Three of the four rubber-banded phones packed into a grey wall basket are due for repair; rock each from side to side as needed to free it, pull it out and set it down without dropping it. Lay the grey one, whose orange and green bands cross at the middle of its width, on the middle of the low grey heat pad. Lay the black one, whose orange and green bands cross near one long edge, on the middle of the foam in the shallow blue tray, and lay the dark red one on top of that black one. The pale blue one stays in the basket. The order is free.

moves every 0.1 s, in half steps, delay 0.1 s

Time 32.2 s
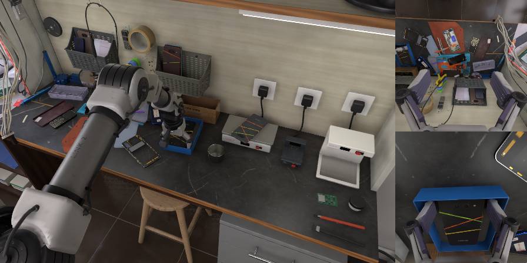C544 R479703442503599514404499527084e459593381 L365582454500600500407500537096e336532381

hold
R499490498
R499480498
R499464498499492496500
R498450501498482490500
R499440508496468481500
R499432516496454473500
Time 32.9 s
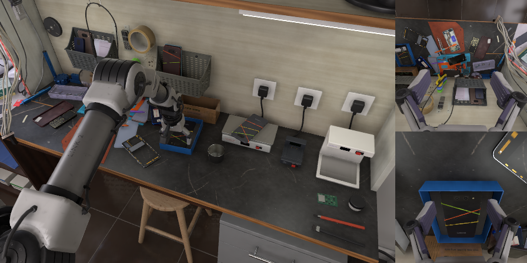C544 R479697443505599514402502522084e458588381 L365582454500600500407500537096e336532381

R499430523496442466500
R499430527494434460500
R498432533494430456500
R498432536494430456500
R497432538492430457500
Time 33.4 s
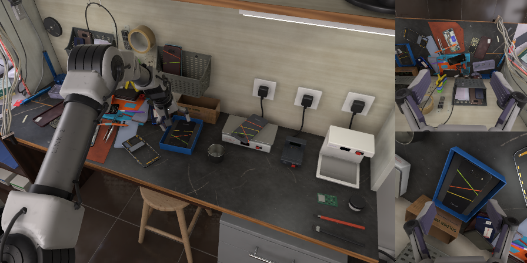C544 R479680449527595518409531472084e447579379 L365582454500600500407500537096e336532381

R500434542492432457500
R501436543492432457500
R502436545494432456500
R499438547491432455500
R497440548491434455500
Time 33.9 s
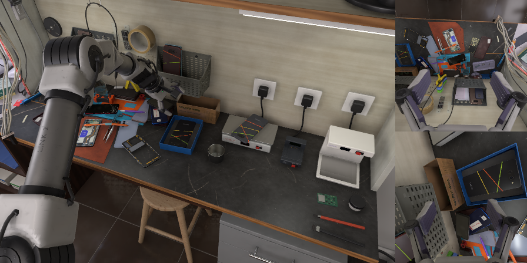C544 R478664460545583534458553427084e438574378 L365582454500600500407500537096e336532381

R497442551490434454500
R496444554488434452500
R496448557488436452500
R492452559489436449500
R489454561491438448500
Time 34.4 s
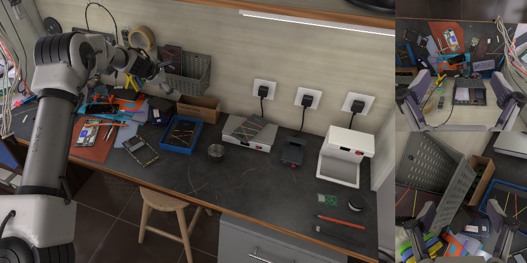C544 R477650474550568554526548416084e435573377 L365582454500600500407500537096e336532381

R483458563489438446500
R480464565490440444500
R479470564491444445500
R477478558492450450500
R477484548494458456500
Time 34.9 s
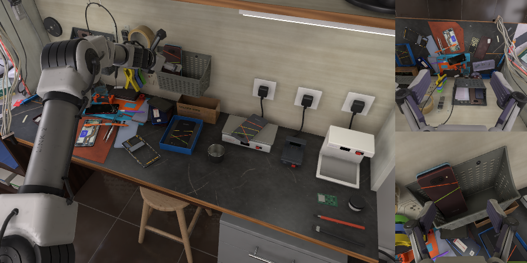C544 R473641490544552573580513442084e436578380 L365582454500600500407500537096e336532381

R482490534497470468500
R489494520499480481500
R496498508501490492500
hold
hold
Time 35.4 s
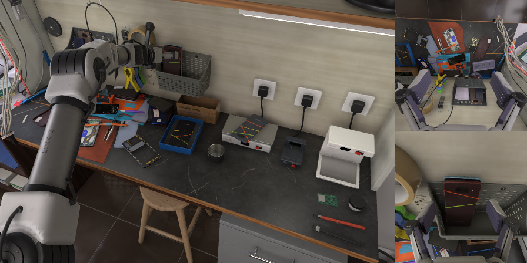C544 R469639499538544581592489463084e437584382 L365582455500600500407500537096e336532381

hold
hold
hold
R501500492
R502500489
hold
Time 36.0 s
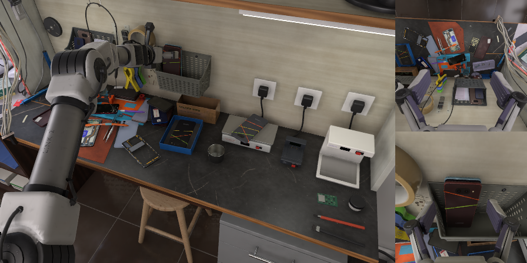C544 R469639499538544582592489463084e437584382 L365582455500600500407500537096e335532381

hold
hold
R503498498
R508498504498502501500
R514500512499504506500
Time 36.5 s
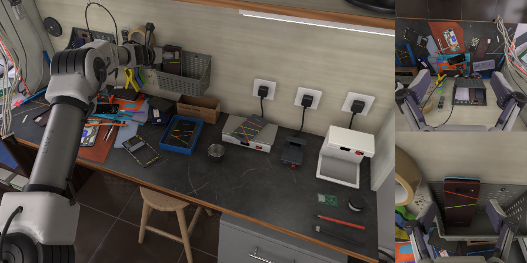C544 R469639499538544582592489463084e438584382 L365582454500600500407500537096e335532381

R515504519500504507500
R516508523504502509500
R513510522504498509500
R510510518506498508500
R506508513505498507500
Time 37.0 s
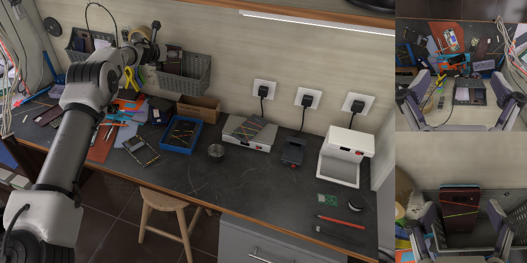C544 R473640505536546581592495461084e442594385 L365582455500600500407500537096e336532381

R505506507505498504500
R504502502504498502500
hold
hold
hold
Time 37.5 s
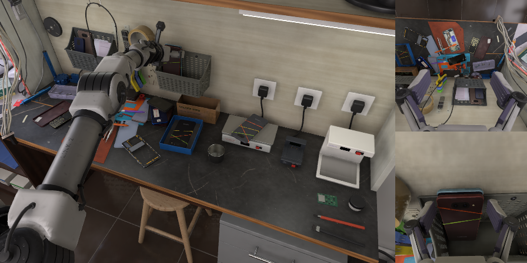C544 R474642508534545583593499463084e445601386 L365582454500600500407500537096e335532381

R500500493501500502476
hold
hold
R499498491
hold
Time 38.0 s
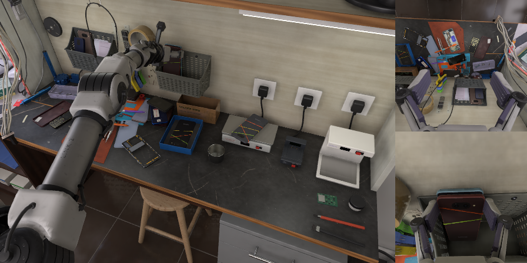C544 R474642508533545583593500463074e445601386 L365582454500600500407500537096e335532381

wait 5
R497496492
hold
hold
hold
R498486487
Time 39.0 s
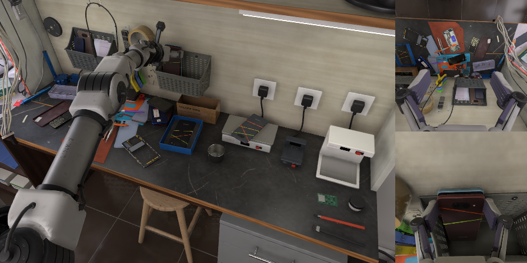C544 R474642508533545583593500463074e445600386 L365582455500600500407500537096e335532381

R497474485500500497500
R492454481499500496500
R490440478498498494500
R488426476500498493500
R487424475500500493500
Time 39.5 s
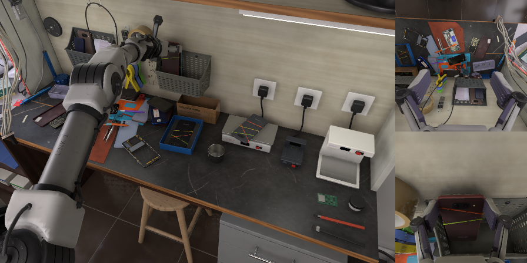C544 R473634506534544583593498463074e443592384 L365582455500600500407500537096e335532380

R488426476501500494500
R490432478503500493500
R493448483
R495464486502500496500
R499482491
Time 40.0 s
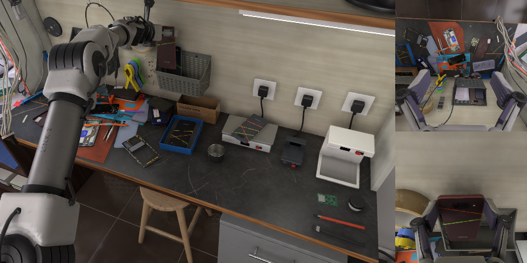C544 R470618502536541584593493463074e439578380 L365582454500600500407500537096e336532381

R500492493
hold
hold
hold
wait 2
R499498496
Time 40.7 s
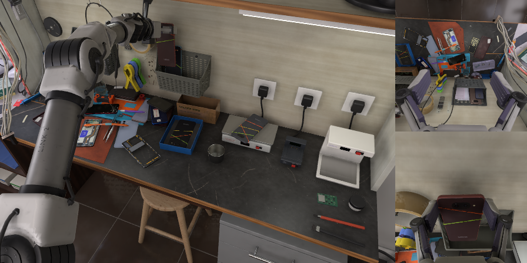C544 R470616502536541584593492463074e438576379 L365582455500600500407500537096e336532381

hold
hold
R501498494
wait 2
R502500486500504507500
R507504478500512514500
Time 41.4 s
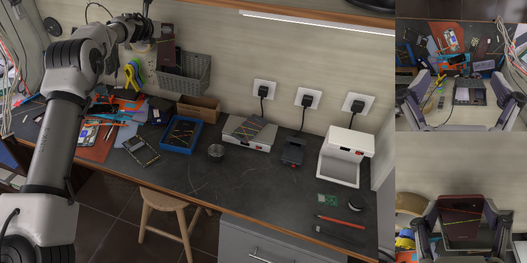C544 R470616502536541584593492464074e438577379 L365582455500600500407500537096e336532381

R513510462501522526500
R516518450502532538500
R520526437503544549500
R521534432504552558500
R518542429506556561500
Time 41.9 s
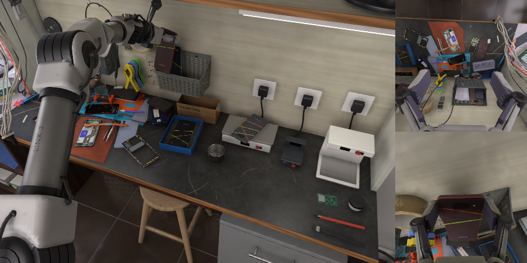C544 R473619493541550576582516445074e437571376 L365582454500600500407500537096e335532381

R515548431507558559500
R508552431508560558500
R504556432507560556500
R500562430506562554500
R498564428506564554500
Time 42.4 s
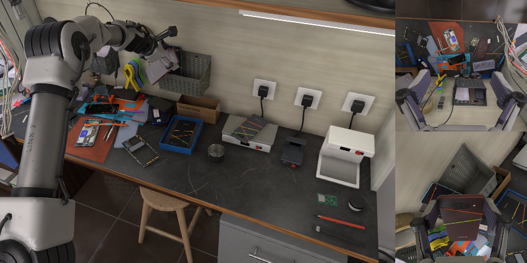C544 R476632477545568558529551419074e436565373 L365582455500600500407500537096e336532381

R496570425507568551500
R493572424505568550500
R491576424504568548500
R492578425503570547500
R495582430502570545500
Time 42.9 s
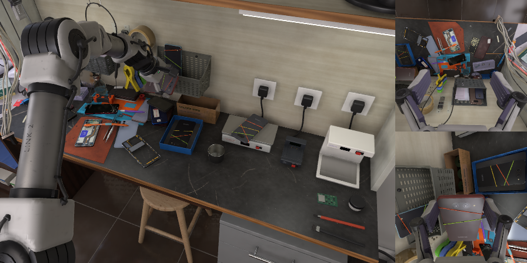C544 R475650459539583538458554426074e436564372 L365582454500600500407500537096e336532381

R497584436502570545500
R500588444505570545500
R503590452505570543500
R508594463509572540500
R512596475509572538500
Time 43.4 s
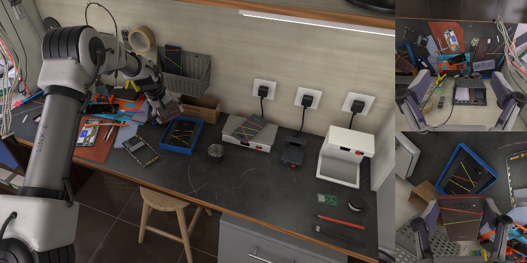C544 R475671445523595521409529470074e444569375 L365582455500600500407500537096e336532381

R515588487510564535500
R515574494509554528500
R512552499508538519500
R507532500505524511500
R503512500503512505500
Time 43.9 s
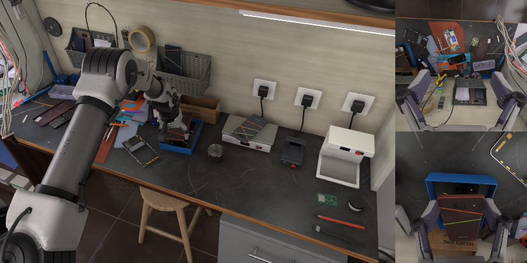C544 R478692442508598519402503522074e456582379 L365582455500600500407500537096e335532381

hold
hold
hold
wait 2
R498496501
hold
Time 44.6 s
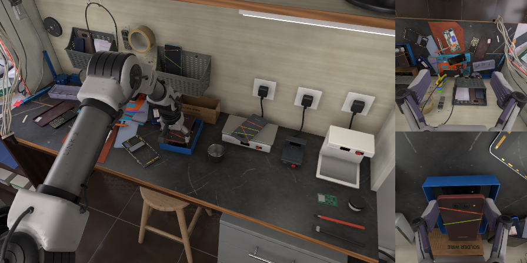C544 R479694442506598520404501527074e457584379 L365582454500600500407500537096e336532381

R500496500
hold
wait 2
R499504496
R499510496503500500500
R498520494
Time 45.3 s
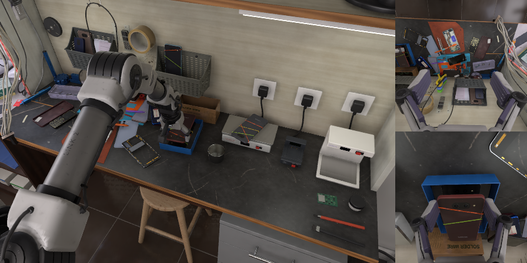C544 R479695443506598520404501527074e457584379 L365582454500600500407500537096e336532381

R499526496
R499524496
R500516497
R499510498
R498506497
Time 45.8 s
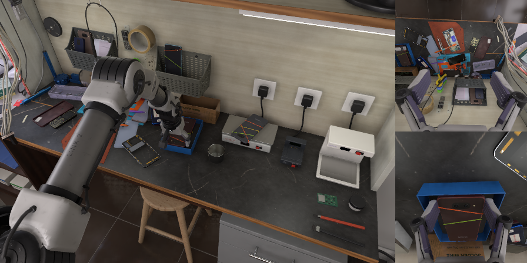C544 R479700442506598521404500527074e458588380 L365582455500600500407500537096e335532381

hold
hold
hold
hold
R500500497501500502514
R500500497501500502510
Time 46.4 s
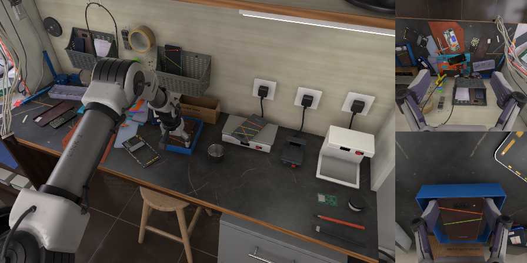C544 R478701442506598521404501527074e458589381 L365582454500600500407500537096e336532381

hold
R500494500500500500500
R499486498
R499476496
R499462491
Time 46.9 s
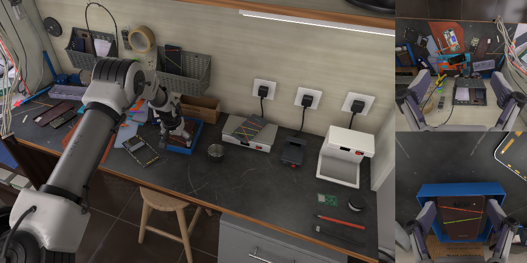C544 R479700442506598521404500527084e458588380 L365582454500600500407500537096e336532381

R497446485
R498430477
R499422464
R501416456
R500414451
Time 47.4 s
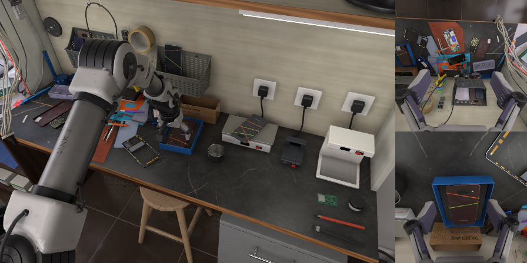C544 R478685437506598521404500527084e456575376 L365582454500600500407500537096e336532381

R500416451
R501426456
R500444466
R500464476
R501482487
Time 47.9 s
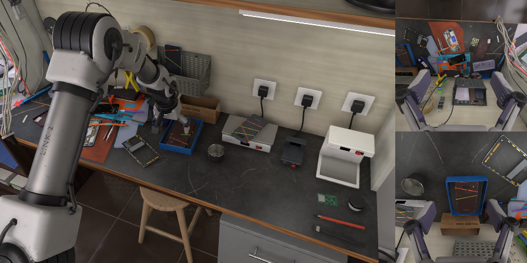C544 R479667427506598521404500527084e455558365 L365582454500600500407500537096e336532381

hold
R499498498
hold
hold
hold
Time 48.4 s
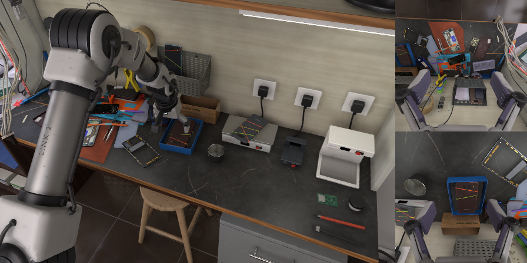C544 R479666426506598521404500527084e455556363 L365582454500600500407500537096e336532381

hold
hold
hold
hold
hold
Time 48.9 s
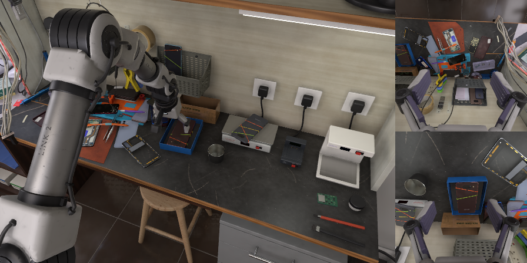C544 R479666426506598521404500527084e455556363 L365582454500600500407500537096e336532381

hold
hold
hold
hold
hold
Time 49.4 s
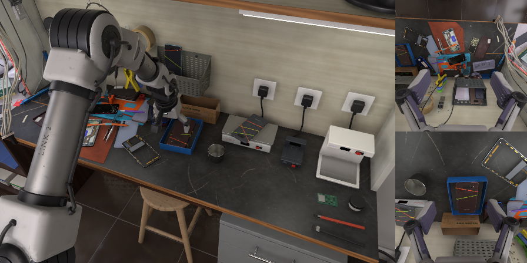C544 R479666426506598521404500527084e455556363 L365582454500600500407500537096e336532381

done
